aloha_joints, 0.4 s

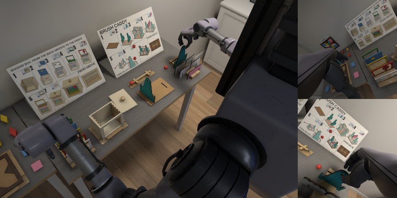R joints 18 41 62 49 -47 -15, 531 -617 990, 6 0 -100, 99 -12 6, 20, tips 15 29 124, 22 64 125, 5 64 125, -11 40 66, -27 38 60. L joints 14 12 107 11 -83 3, 540 330 1090, 0 0 -100, -100 0 0, 96, tips 15 12 123, 26 -105 124, 5 -106 125, -16 -106 122, -40 -102 103. Torso joints 730. Base. Camera 56 385 1828, 35 -50 -79, -78 -63 5
[0.247, 0.212, 1.859, 0.199, -1.456, 0.060, 1.00, 0.015, 0.012, 0.123, 0.026, -0.105, 0.124, 0.005, -0.106, 0.125, -0.016, -0.106, 0.122, -0.040, -0.102, 0.103, 0.308, 0.716, 1.086, 0.858, -0.818, -0.267, 0.21, 0.015, 0.029, 0.124, 0.022, 0.064, 0.125, 0.005, 0.064, 0.125, -0.011, 0.040, 0.066, -0.027, 0.038, 0.060, 0.730, 0.000, 0.000, 0.000]

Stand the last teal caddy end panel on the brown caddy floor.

[0.247, 0.212, 1.859, 0.200, -1.456, 0.060, 1.00, 0.015, 0.012, 0.123, 0.026, -0.105, 0.124, 0.005, -0.106, 0.125, -0.016, -0.106, 0.122, -0.040, -0.102, 0.103, 0.316, 0.704, 1.064, 0.852, -0.804, -0.283, 0.21, 0.015, 0.029, 0.124, 0.022, 0.064, 0.125, 0.005, 0.064, 0.125, -0.011, 0.040, 0.066, -0.027, 0.038, 0.059, 0.730, 0.000, 0.000, 0.000]
